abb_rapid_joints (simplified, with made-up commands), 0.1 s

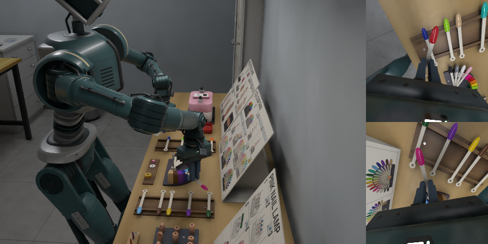R joints 86 33 -114 102 -100 66 -53, 422 -129 74, 1 -1 -100, -81 -58 0, 8. L joints 36 61 -67 137 55 -90 128, 270 212 88, 1 0 -100, 84 -55 1, 8. Torso joints 420. Base. Camera 486 -1242 781, -8 91 -41, 100 8 -1
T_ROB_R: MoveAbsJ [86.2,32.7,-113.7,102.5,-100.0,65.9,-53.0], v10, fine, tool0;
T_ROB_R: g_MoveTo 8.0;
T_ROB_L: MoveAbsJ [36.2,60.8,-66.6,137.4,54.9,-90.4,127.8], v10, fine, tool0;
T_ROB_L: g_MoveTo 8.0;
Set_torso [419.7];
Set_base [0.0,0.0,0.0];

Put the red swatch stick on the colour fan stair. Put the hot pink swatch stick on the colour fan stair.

T_ROB_R: MoveAbsJ [87.8,26.4,-113.3,103.7,-98.8,67.0,-72.1], v300, fine, tool0;
T_ROB_R: g_MoveTo 0.0;
T_ROB_L: MoveAbsJ [41.3,61.2,-66.8,137.3,59.7,-92.2,107.7], v300, fine, tool0;
T_ROB_L: g_MoveTo 0.0;
Set_torso [422.8];
Set_base [-0.2,-0.2,0.0];
